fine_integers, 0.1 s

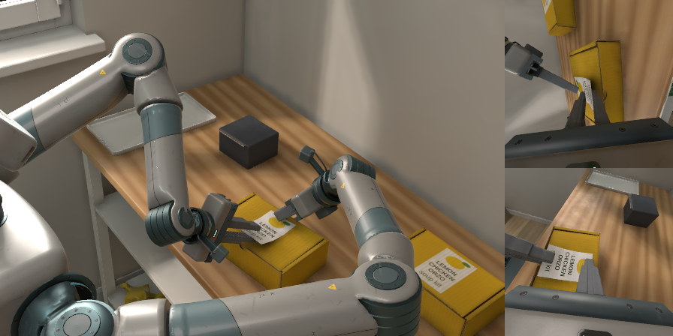R 648 -66 92, -2 65 -76, 100 3 0, 0. L 552 -68 99, 82 4 -57, -57 -2 -82, 16. Base. Camera -184 -825 1034, 56 58 -59, 73 -68 3
64804,-6568,9247,-17760,-18380,-6630,0,55162,-6841,9885,-16691,16049,-8305,1607,0,0,0

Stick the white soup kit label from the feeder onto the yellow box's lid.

64726,-6558,7905,-17827,-18410,-6461,40,55534,-6844,10236,-16715,16078,-8286,1630,10,4,6
